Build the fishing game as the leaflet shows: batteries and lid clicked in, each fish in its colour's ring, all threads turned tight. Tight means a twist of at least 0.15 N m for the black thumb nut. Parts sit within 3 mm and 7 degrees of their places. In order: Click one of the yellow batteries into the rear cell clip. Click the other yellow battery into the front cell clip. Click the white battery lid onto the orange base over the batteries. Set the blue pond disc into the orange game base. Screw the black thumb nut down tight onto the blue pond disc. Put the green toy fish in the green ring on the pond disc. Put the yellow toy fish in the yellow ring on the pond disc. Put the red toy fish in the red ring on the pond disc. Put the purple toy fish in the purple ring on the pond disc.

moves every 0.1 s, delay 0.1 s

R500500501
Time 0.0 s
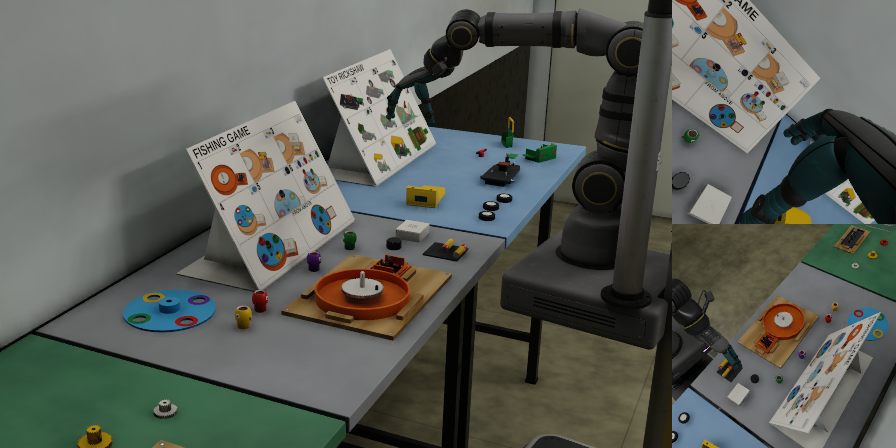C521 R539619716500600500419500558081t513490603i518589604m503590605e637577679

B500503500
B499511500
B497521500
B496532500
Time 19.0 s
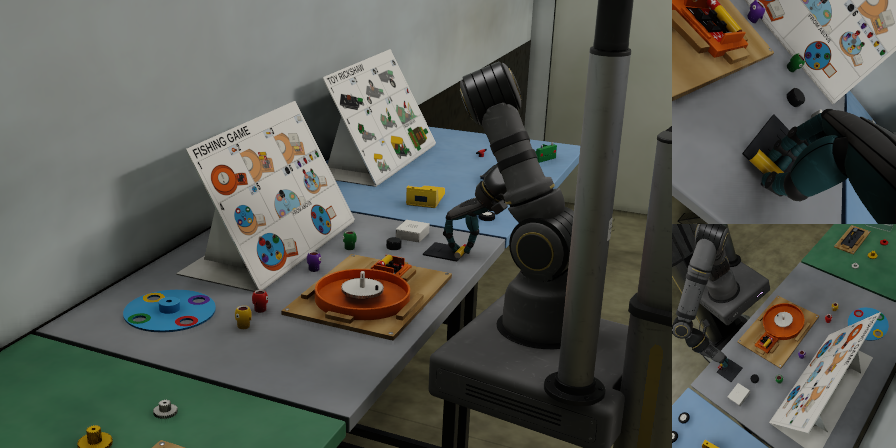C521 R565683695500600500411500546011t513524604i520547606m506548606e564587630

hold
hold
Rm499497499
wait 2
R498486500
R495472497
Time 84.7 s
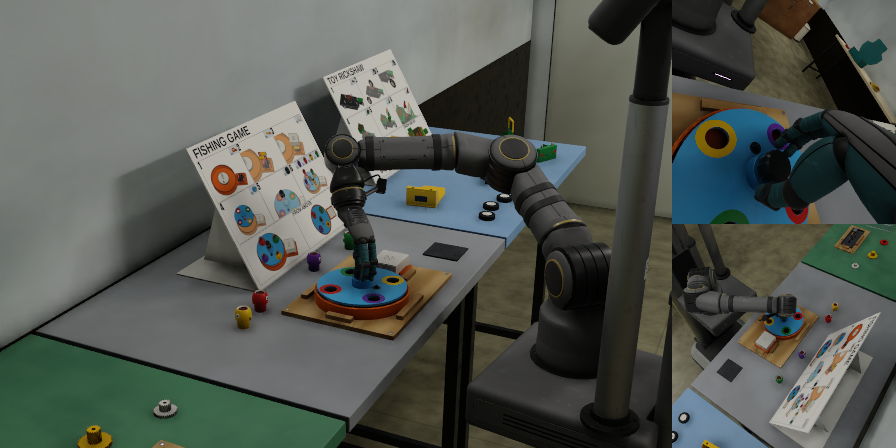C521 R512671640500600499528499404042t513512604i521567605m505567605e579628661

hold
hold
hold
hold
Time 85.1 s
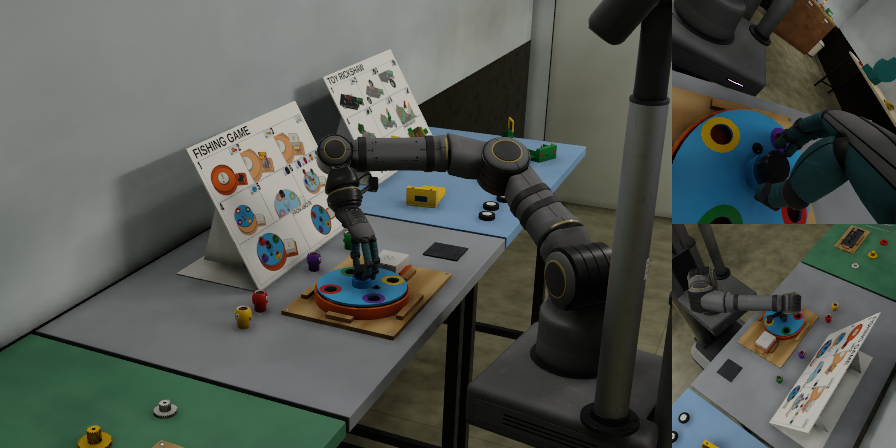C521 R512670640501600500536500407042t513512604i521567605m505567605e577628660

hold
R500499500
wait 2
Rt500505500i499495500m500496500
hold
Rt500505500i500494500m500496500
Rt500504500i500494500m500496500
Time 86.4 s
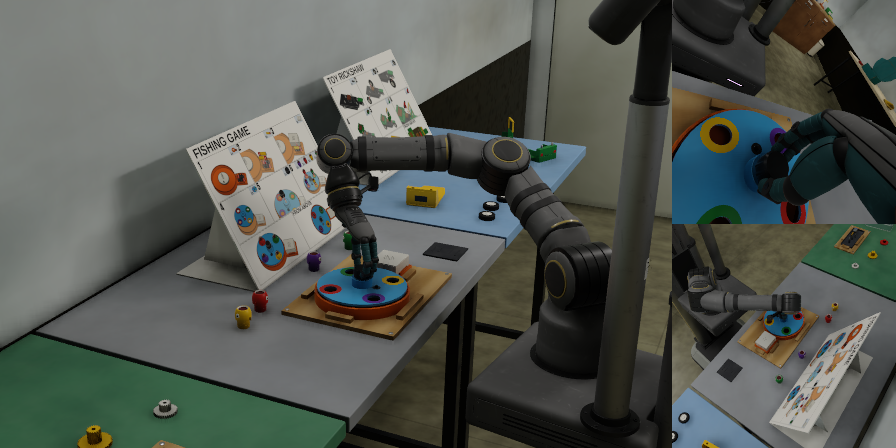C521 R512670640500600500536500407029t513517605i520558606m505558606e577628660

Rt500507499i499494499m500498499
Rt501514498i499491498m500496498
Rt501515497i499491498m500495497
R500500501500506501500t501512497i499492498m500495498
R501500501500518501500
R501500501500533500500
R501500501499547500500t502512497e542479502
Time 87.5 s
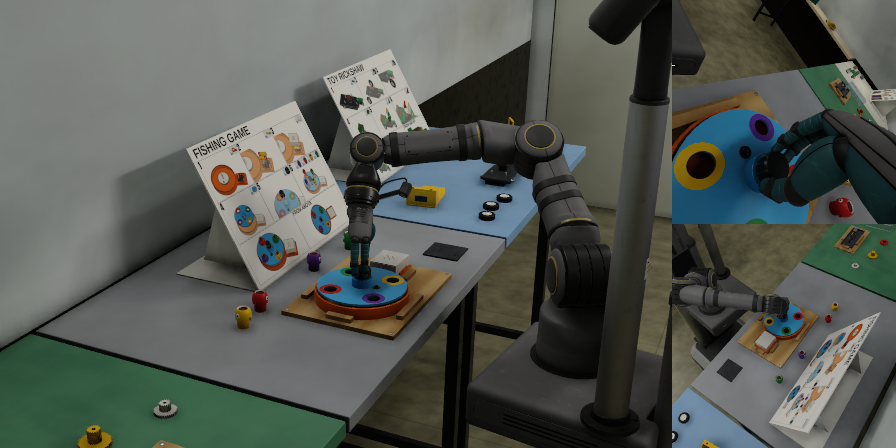C521 R512670640500600500469500405025t512519604i521557606m505557605e595619660

R501500500499561501500i498490497m500493498
R501499501499561501500
R500499501500560501500
R500500501500558500500
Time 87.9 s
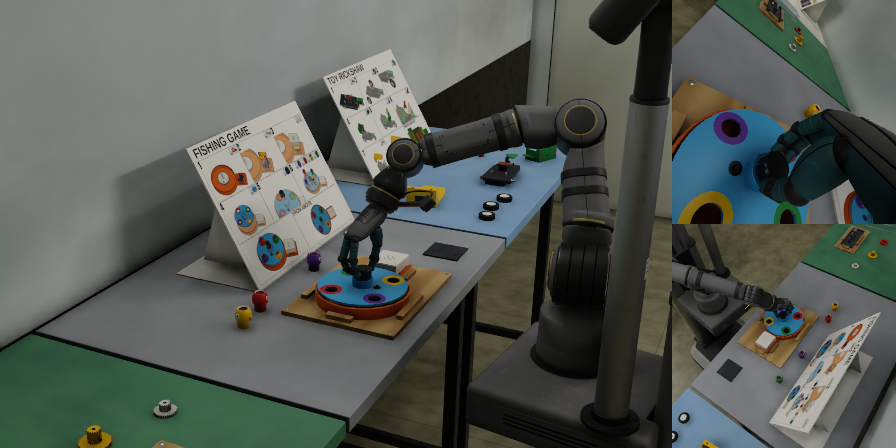C521 R512670640500600500413500450025t511519604i520556605m505557605e608605645

R500502500500556500500
R500503500499553499500
R500503500499551500500
R500502500500552500500t504517496
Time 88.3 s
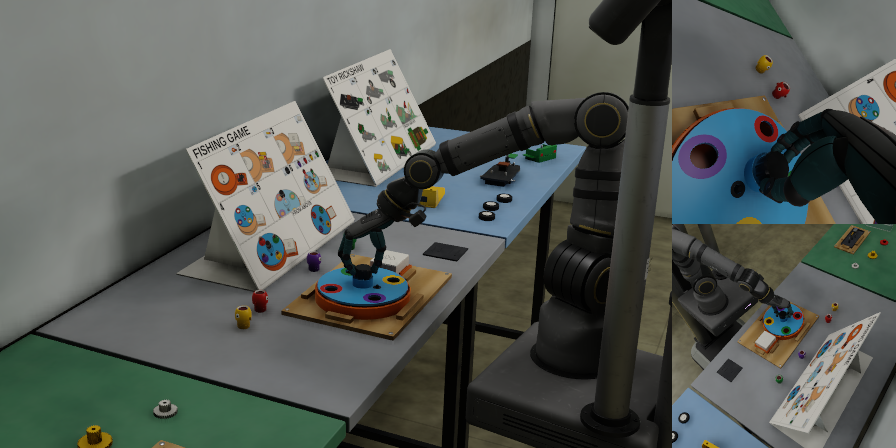C521 R512670640500600500401500517025t511519604i520556605m505557605e609595620

R500501500500554500500
R500500500501553500500
R500500500501547500500
R500500500501541500500
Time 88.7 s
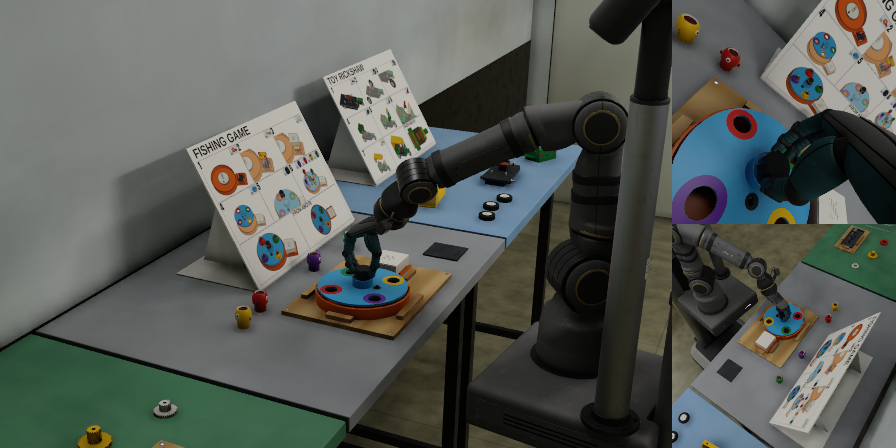C521 R512670640500600499431501572025t512520604i520557605m505557605e604594612

R500500500501536500500
R500500501501538500500
R500500501500542500500
R500500501500546499500
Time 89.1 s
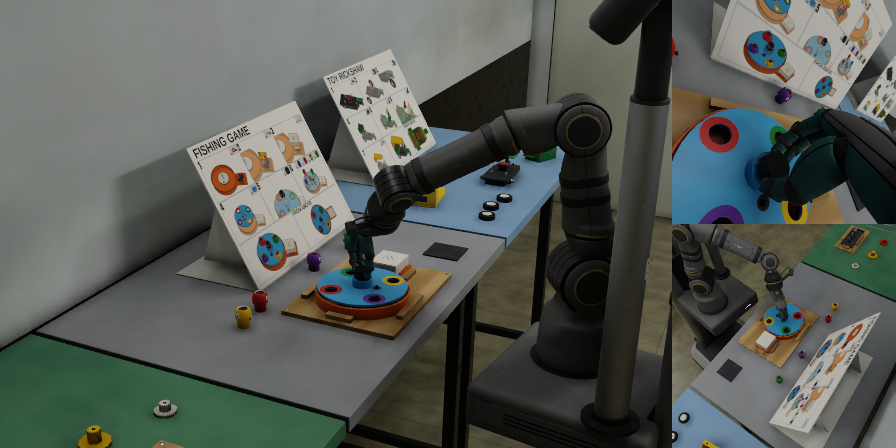C521 R512671640500600500472500596025t512519604i520557605m505557605e595595610

R500500500500548499500
R500500500500549499500t506517496
R501501500500550499500
R501500500500546499500
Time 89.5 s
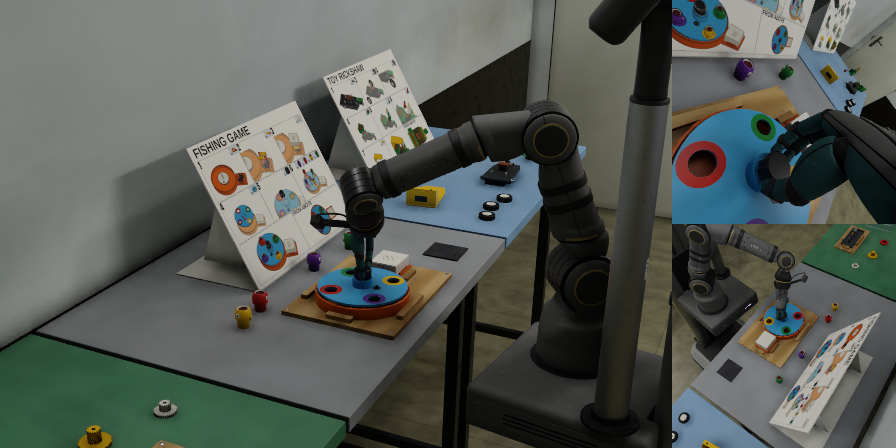C521 R512671640500600500527500596025t509520604i521556605m505558605e581598609

R501500500500540499500
R501500500500528500500t510516496
Rt512516496m500491497
Rt514516496
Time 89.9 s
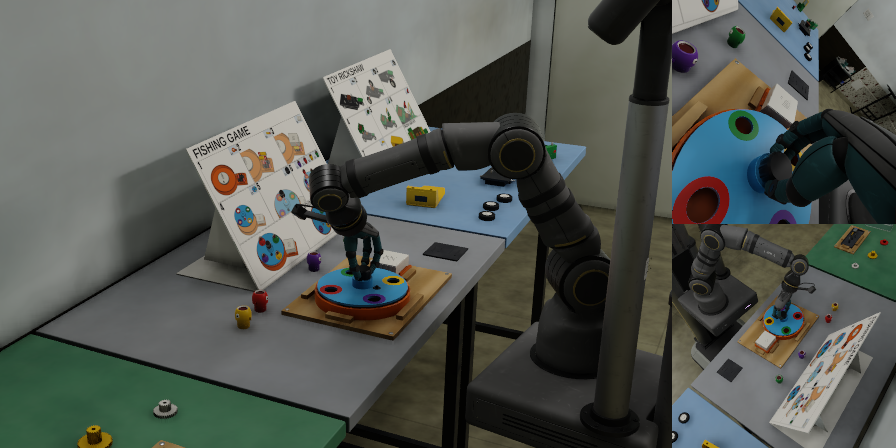C521 R511671641500600500569500572023t506520604i521554605m505558605e570603609

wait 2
R502498499t510511498i498495499m499494498
Rt502503500i499499500m500498500
Rt500499500i500501500m500501500
R501498499t500499500i500502500m500501500
Rt501498500i500502500m500502500
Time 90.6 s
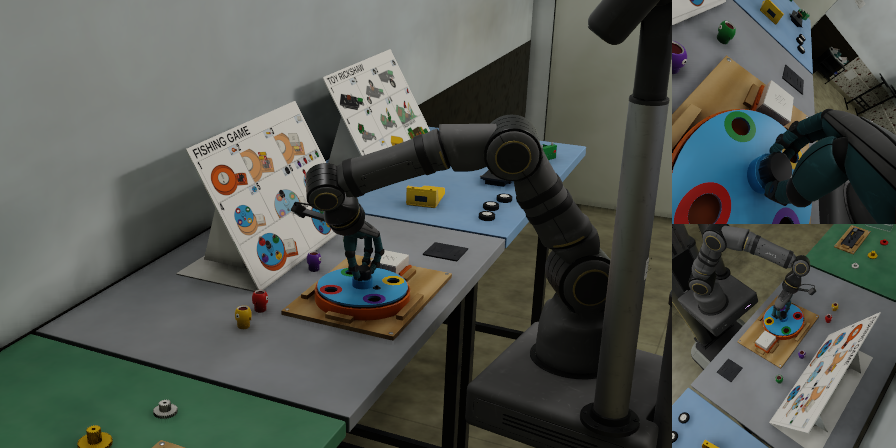C521 R512671641500600500572500569025t505519604i522555605m506559605e570604609

Rt501498500i500502500m500503500
Rt502494500i500508500m500506500
Rt504494501i500510500m500506500
Rt505496501i498508500m499504500
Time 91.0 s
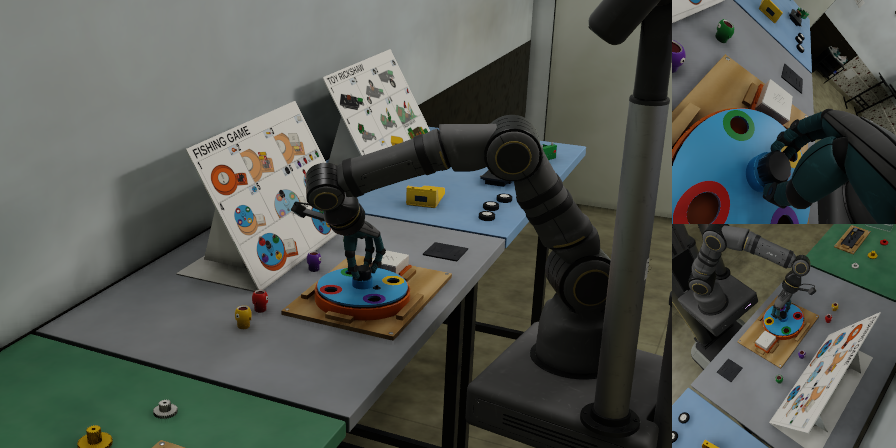C521 R512671640500600500572500569032t507516604i522560605m506563605e570604609

Ri498503500
R501491501t503500500
R501479502
R500472514500496500500
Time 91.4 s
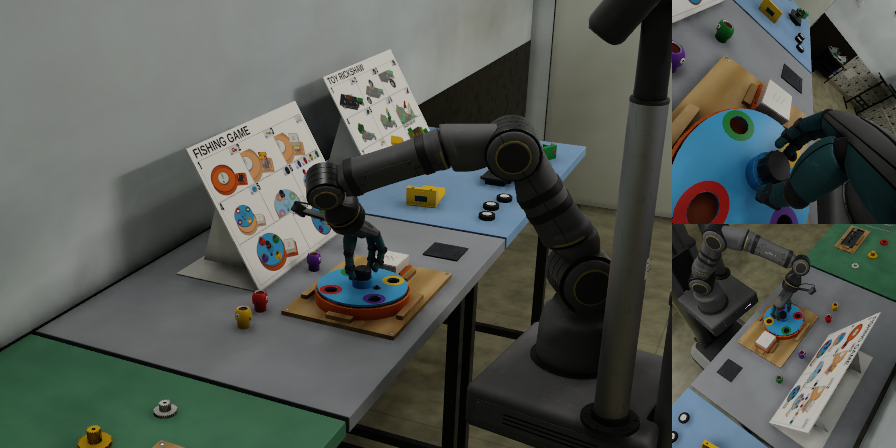C521 R512670640500600500572500569042t512512605i520567605m505566605e570604609

R498472532500491500500
R497479549500485499500
R496486559500482500500
R496493562500481500500
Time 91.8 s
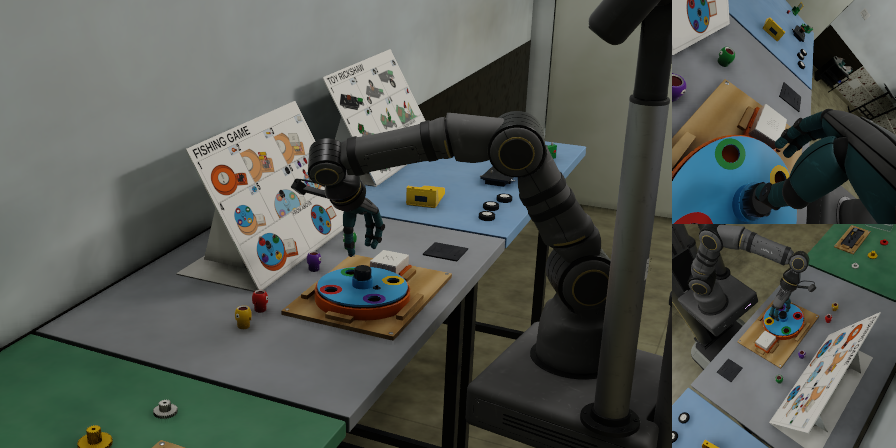C521 R511661649500600500566500575042t512512605i520567605m505566605e572602611

R496497564500480500500
R496499564501480500500
R496500565501480501500
R496502564501480501500
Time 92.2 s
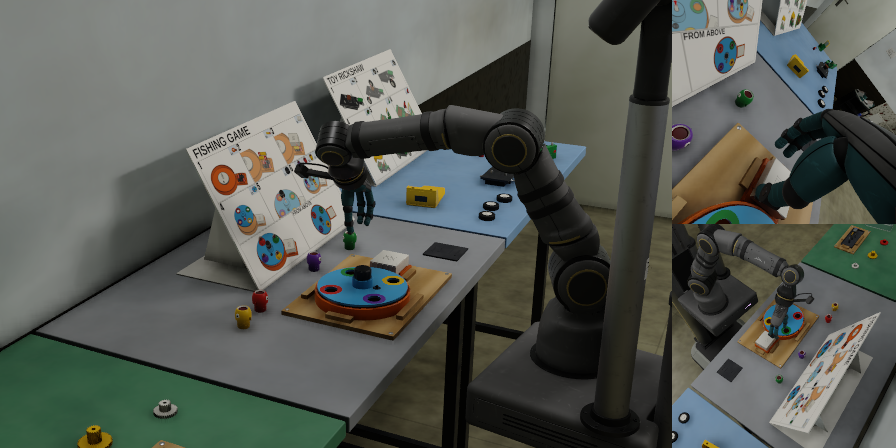C521 R510659671501600499547500588042t512512605i520567605m505566605e572603616

R496505564500480501500
R496512562500481501500
R496521558500482501500
R497530547501486501500
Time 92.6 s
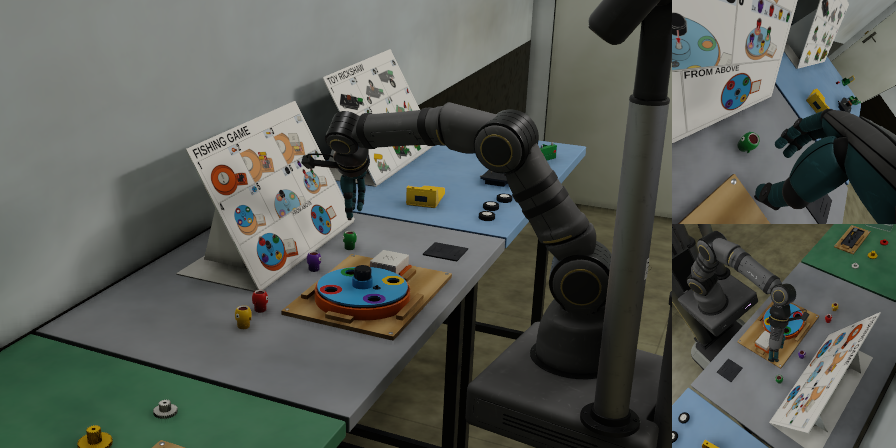C521 R509661693501600499524501597042t512512605i520567605m505566605e570605623

R498535531501490501500
R498530516
R499518507
hold
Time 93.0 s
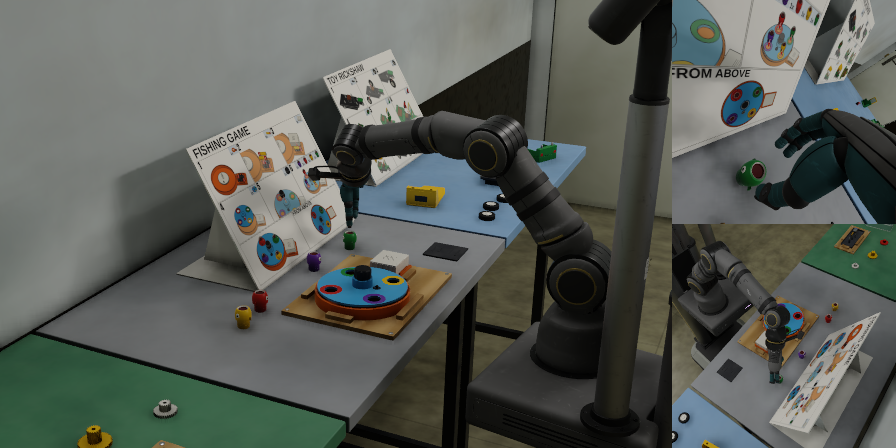C521 R508671705500600500511500599042t512512605i520567605m505566605e567609629

hold
R500500500
hold
R500504500500499500500
R500511500
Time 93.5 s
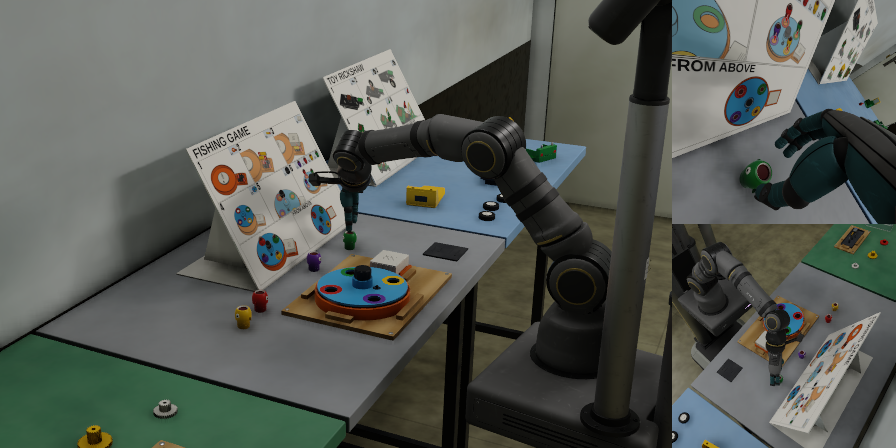C521 R508673706500600500511500599042t512512605i520567605m505566605e566610630

R500517500
R500518500
R501514500
hold
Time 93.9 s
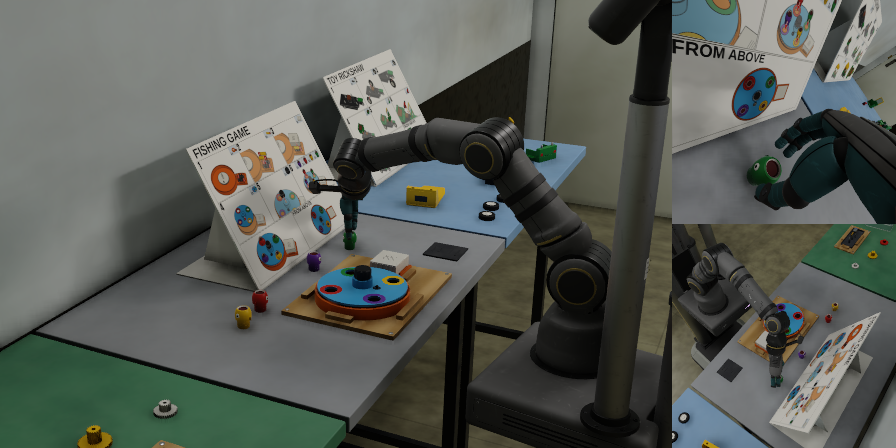C521 R508678706500600500510500600042t512512605i520567605m505566605e565611630

R500503500
hold
R500500500
Rt500501500i500499500m500499500
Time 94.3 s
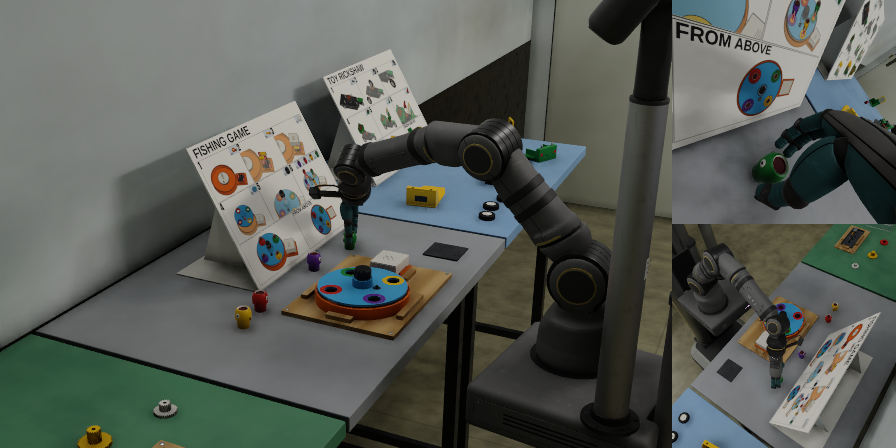C521 R508680706500600500510500600042t512512605i520567605m505566605e565611630

Rt500505500i500495500m500495500
hold
Rt500505500i500495500m500495500
Rt500505500i500495500m500495500
Rt500504500i500494500m500495500
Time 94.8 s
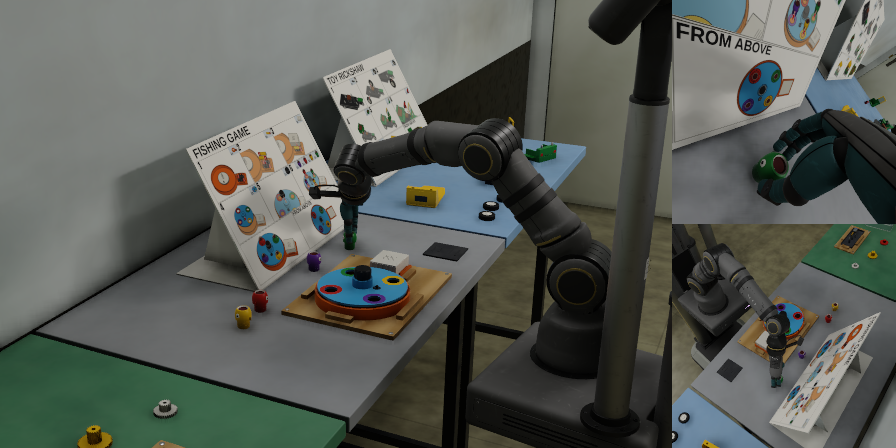C521 R508680706500600500510500600030t513518605i520561605m505560605e565611630

Rt500504500i500494500m500495500
Rt500502500i500494500m500494500
Ri500499500m500499500
Rt501507499i499498499m500498499
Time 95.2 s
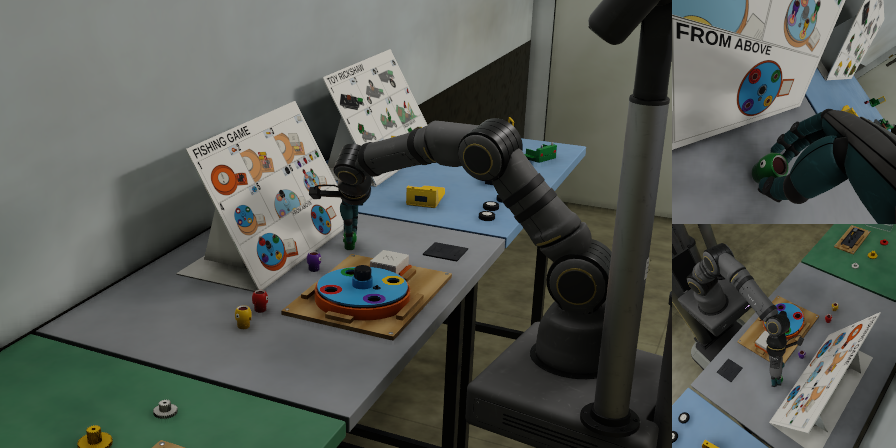C521 R508680706500600500510500600025t512519605i521556606m505556606e565611630

Rt501509498i499498499
Rt501510498i499495499m500496498
hold
hold
R500486499500499500500
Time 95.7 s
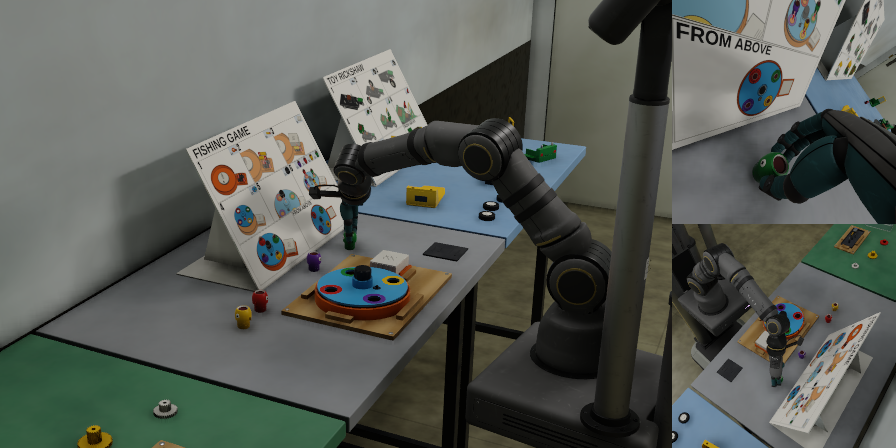C521 R508680706500600500510500600023t513521605i520557606m505556605e565611630

R500471494500497500500
R500460481500491500500
R500461466500485500500
R500470455500480500500
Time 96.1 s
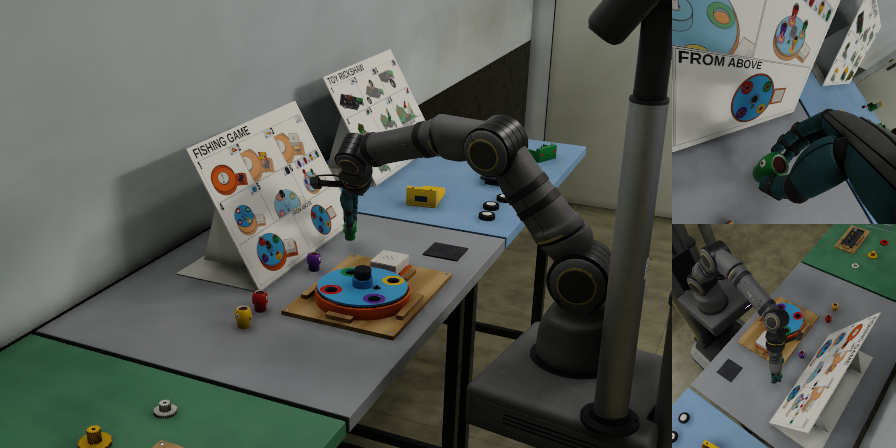C521 R508670702500600500503500600023t513521605i520556606m505556605e571606626

R501480450500478500500
R501489448500477499500
R500495447499477499500
R500498448499477499500
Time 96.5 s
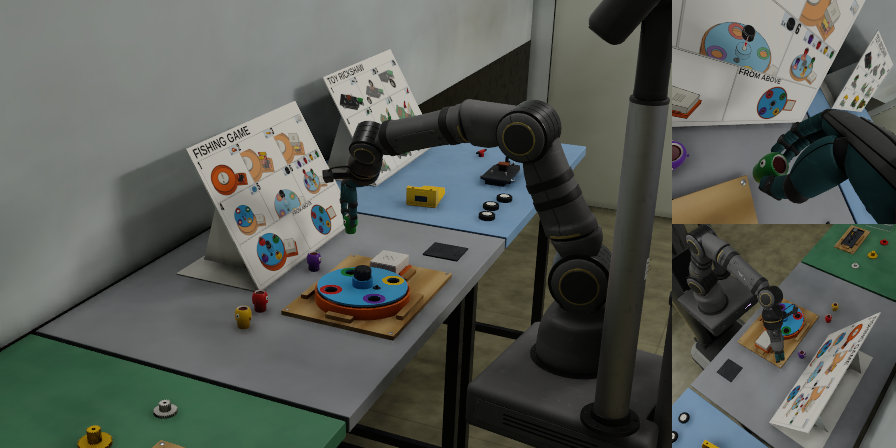C521 R508664687500600501480499598023t513521605i520556606m505556605e580599620

R500501447499477500500
R500503448499477500500
R500507449499477500500
R500512457499481500500
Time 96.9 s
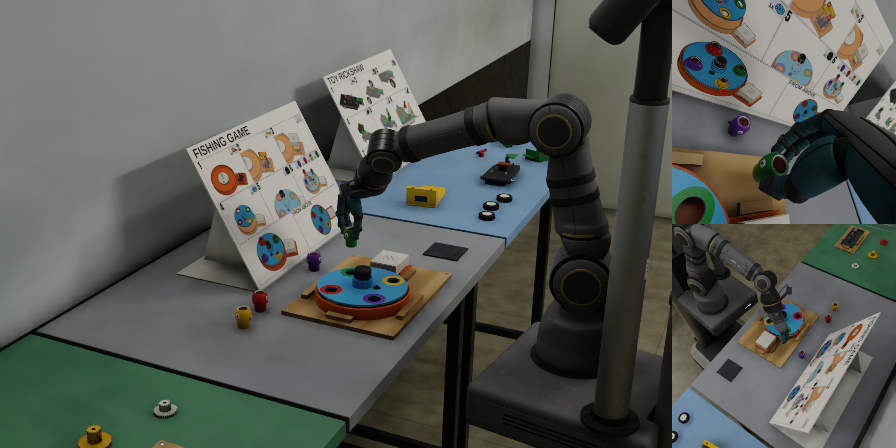C521 R507664668500600501454499589023t513521605i520556606m505556605e591596614

R500516467499485500500
R500512481
R500506492500496500500
hold
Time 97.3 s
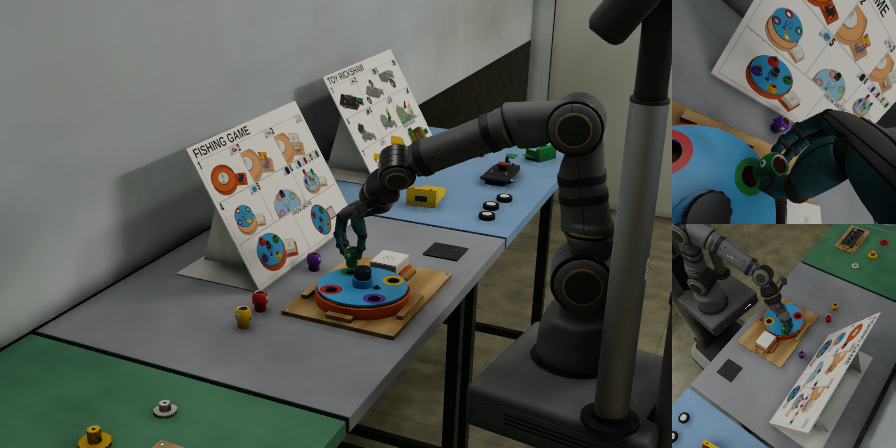C521 R507668655500600500437500578023t513521605i520556606m505556605e596595612

hold
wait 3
R499501502
hold
hold
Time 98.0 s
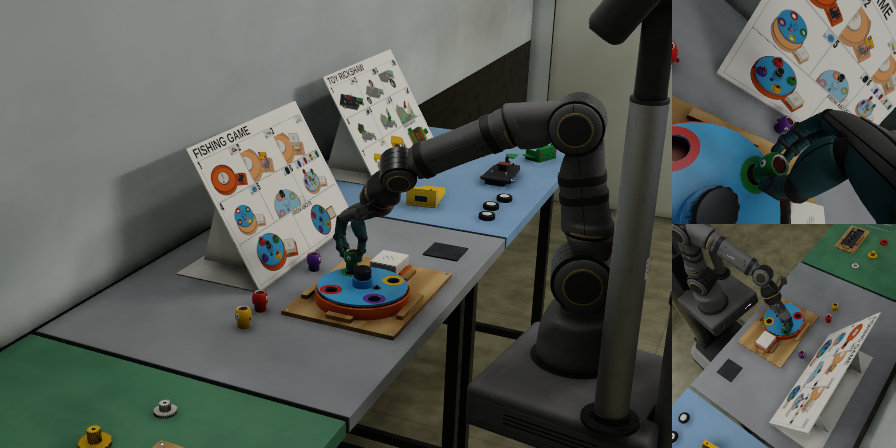C521 R507669655500600500436500577023t513521605i520556606m505556605e596595612

hold
hold
R501501500499502500500
R501503500498504501500
R501507500498504501500
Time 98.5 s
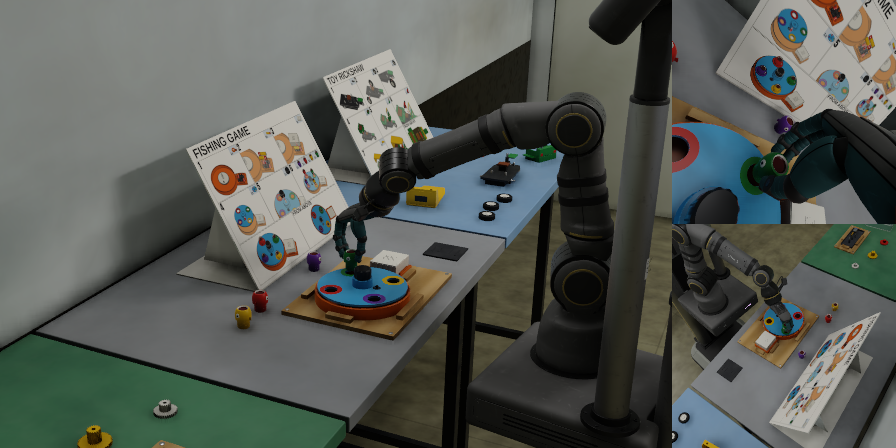C521 R507669655500600500437500578023t513521605i520556606m505556605e596595612

R500511500499503501500
R501513501
R501514500
R501510501
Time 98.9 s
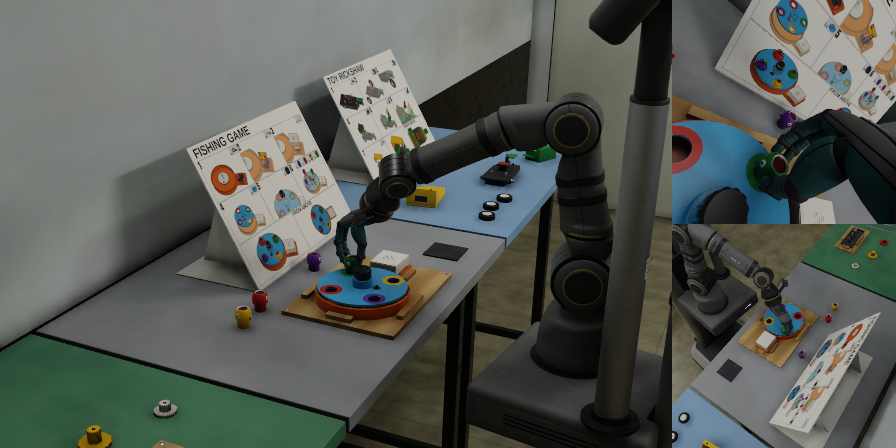C521 R507672654499600499440500580023t513521605i520556606m505556605e594595612

hold
Rt500508498m500496499
hold
hold
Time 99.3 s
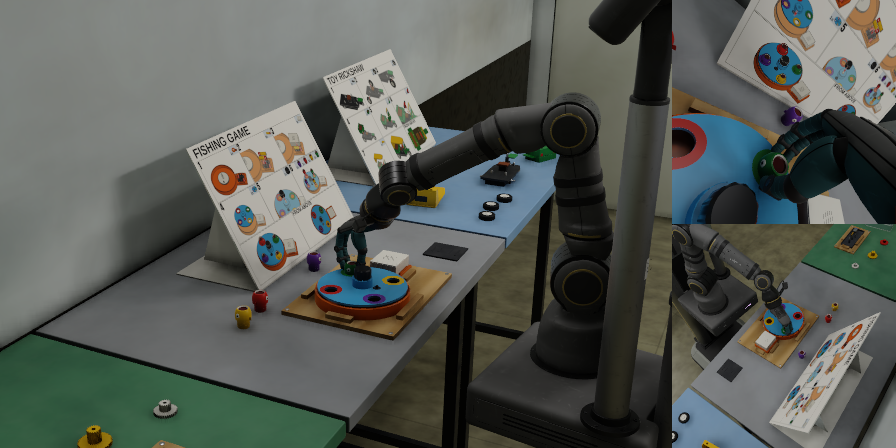C521 R507675655499600499440500580023t513521605i520556606m505556605e593595613

R500499500t500504499i500497499m500498499
Rt501500500i500499500m500500499
R500498501t500499500i500501500m500501500
R500499501t500498500i500502500m500502500
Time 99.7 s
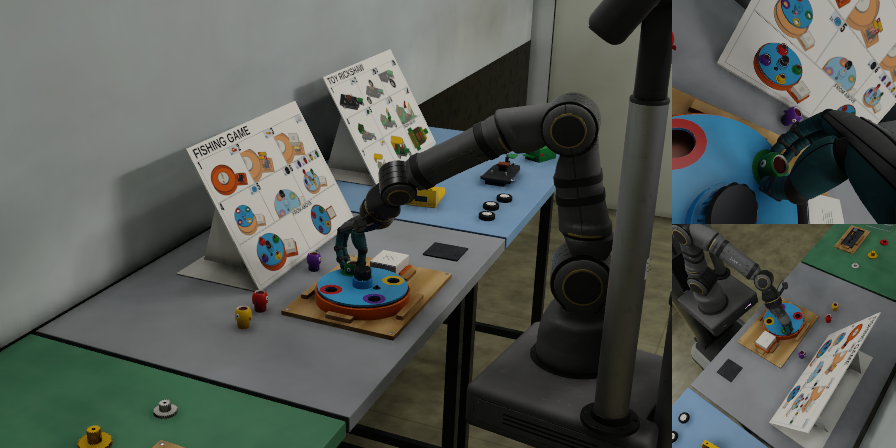C521 R507675655499600499440500580025t512520605i520557606m505557605e594595613

R500499501t500498500i500503500m500502500
Rt500497500i500503500m500503500
Rt500493500i500509500m500508500
Rt500494500
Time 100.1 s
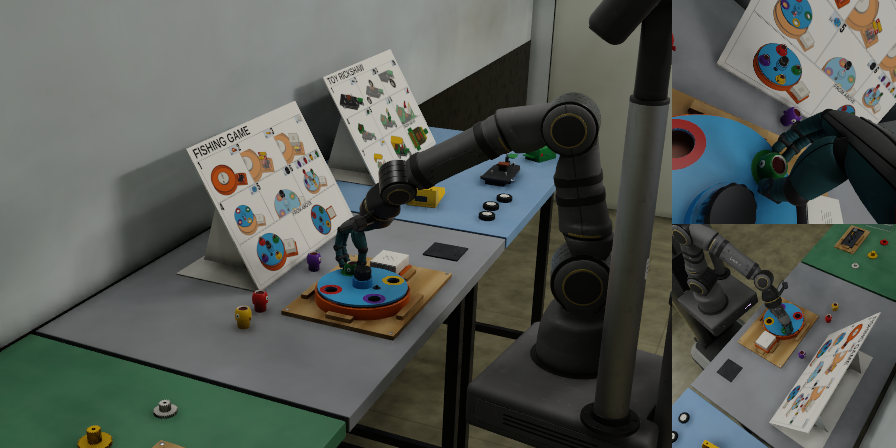C521 R507674655499600499440500580030t513518605i520560606m505559605e594595613

R500497500i500505500
R498486499
R493475495500498500500
R479472485500494500500
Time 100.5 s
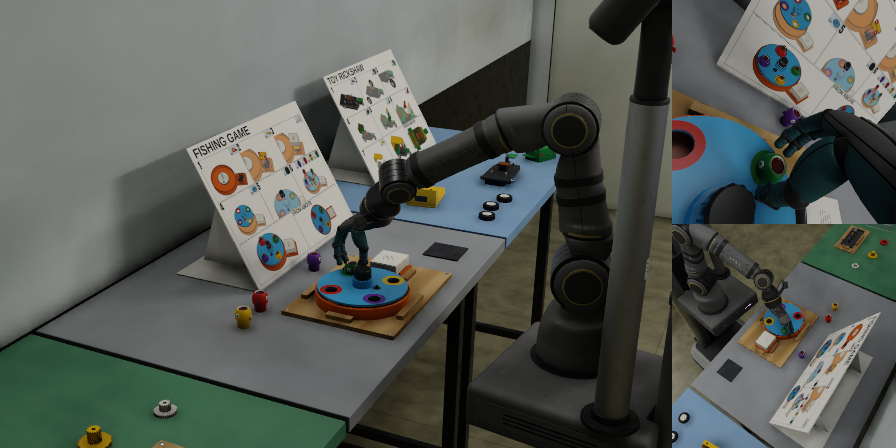C521 R507673654499600499440500580042t512512605i520567606m505566605e594595612

R464477473500490500500
R453486465500487500500
R449492462500486500500
R448497461500485500500
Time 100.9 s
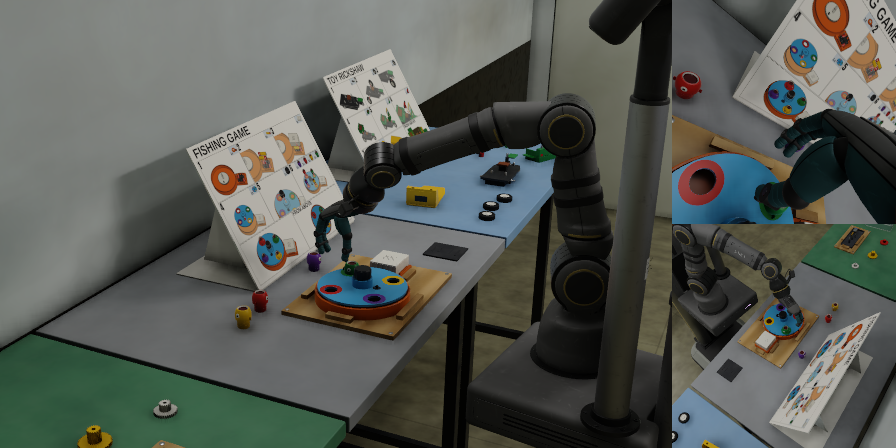C521 R497665647499600499432500574042t512512605i520567606m505567605e590596612

R448499461501485500500
R448501461501485500500
R448503461500485500500
R449508461500485500500
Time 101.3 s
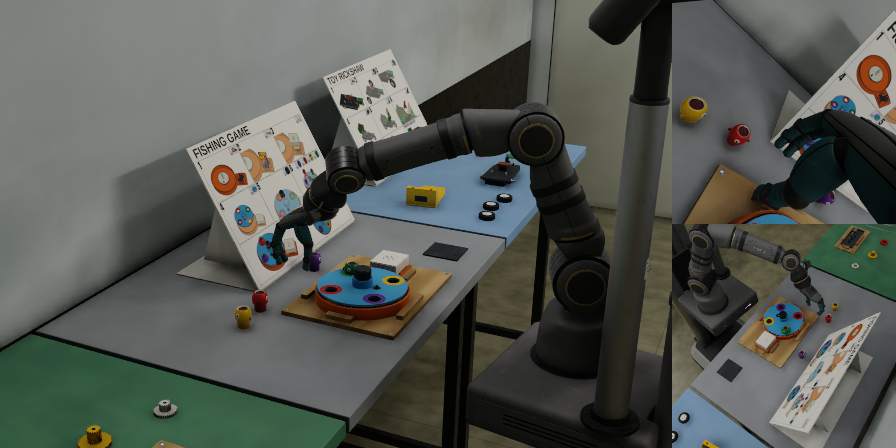C521 R478664633500600500420500561043t512512605i520567606m505567605e577600613

R453514465500486501500
R463521472500489501500
R475525482500493501500
R488519491
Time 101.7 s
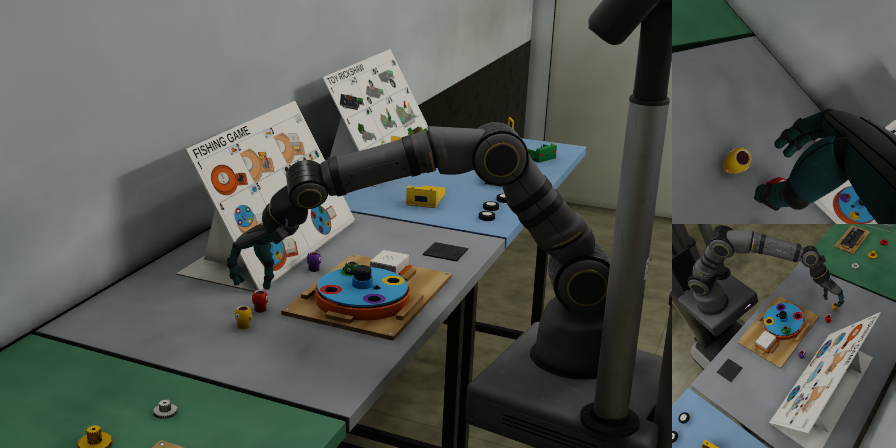C521 R462668620501600500411501546043t512512605i520567606m505567605e563608612

hold
hold
R500499502
hold
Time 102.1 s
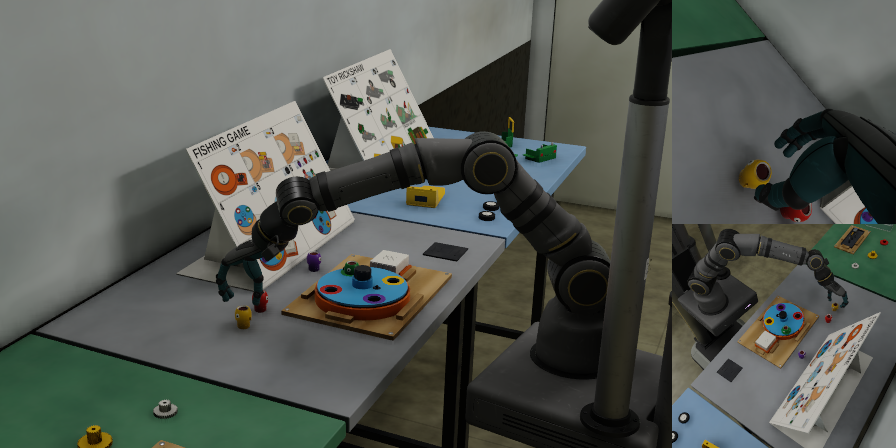C521 R458673618500600500410500544043t512512605i520567606m505567605e560611612

hold
R501507500
R501513499500499501500
R501518499
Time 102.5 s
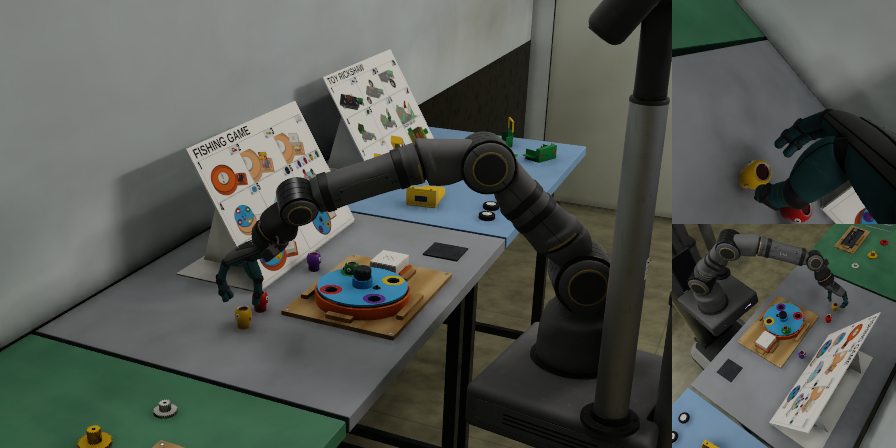C521 R458674618500600500410500544043t512512605i520567606m505567605e560611612

R501516500
R501511501
hold
hold
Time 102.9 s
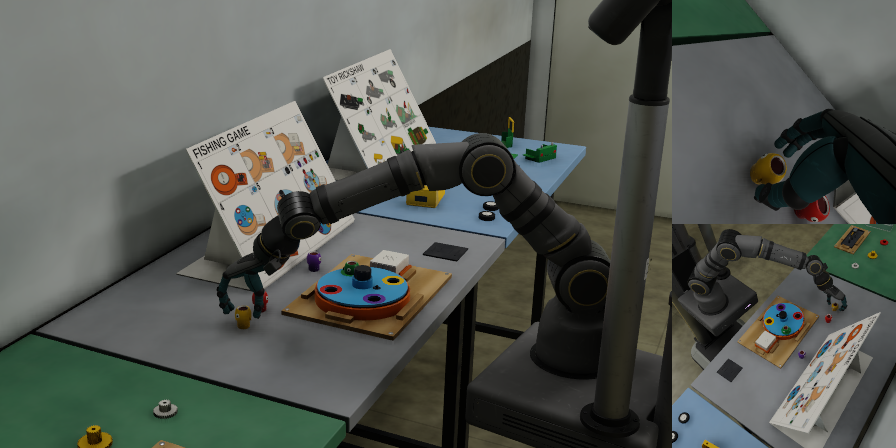C521 R458679618499600500410499543043t512512605i520567606m505567605e559611611

hold
Rt500504500i500496500m500497500
Rt500507500i500494500m500495500
Ri500493499m500495500
Rt500505500i500493499m500495500
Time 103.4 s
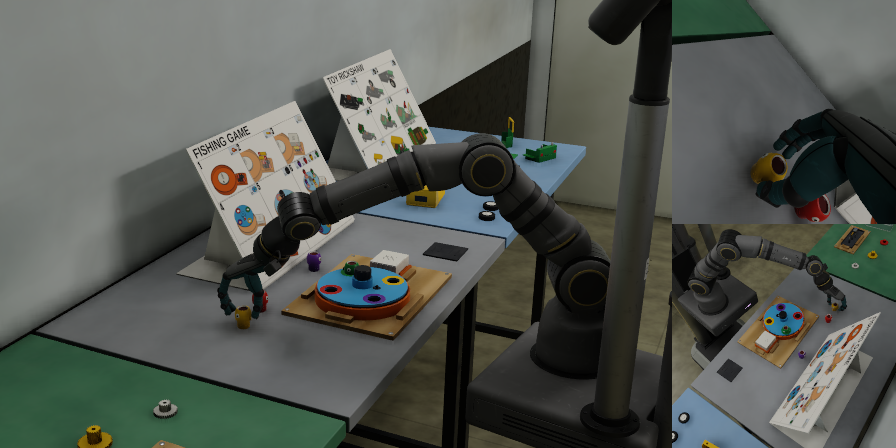C521 R458680618499600500410499543034t513516605i520563606m505563605e559611611

Rt500504500i500494500m500495500
Rt500504500i500495500m500495500
Rt500502500i499497500m500495500
Rt500499500i499500500m500495500
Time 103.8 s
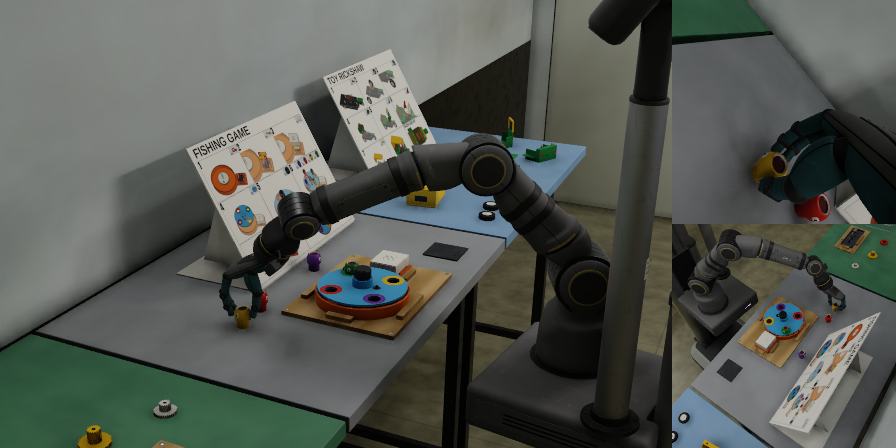C521 R458680618499600500410499543025t512519605i521557606m505557605e559611611

Rt500502500i499498500m500499500
Rt501507498i500496499m500499499
Rt501510498
Rt501507498
